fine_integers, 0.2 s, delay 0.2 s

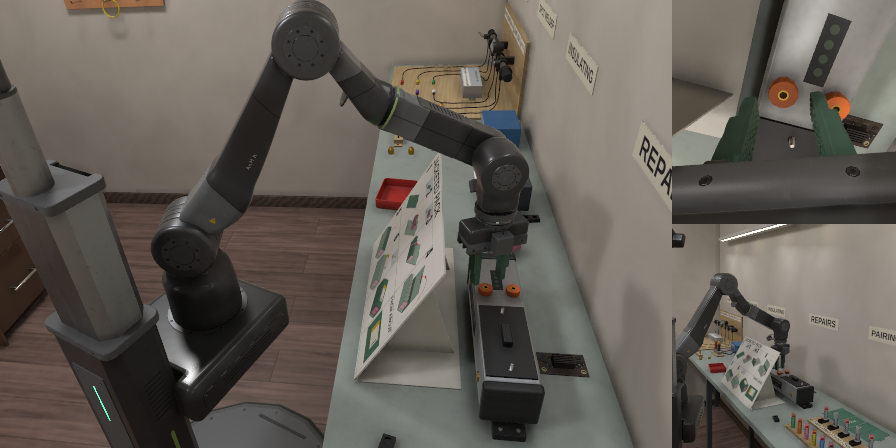R 294 -510 142, 0 0 -100, 70 -72 0, 40. Base. Camera -488 -692 787, 70 45 -56, 51 -86 -6
29356,-51039,14172,29080,11827,-84,3995,0,0,0

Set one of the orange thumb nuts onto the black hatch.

29284,-51014,11241,29095,11823,-88,3995,7,2,0
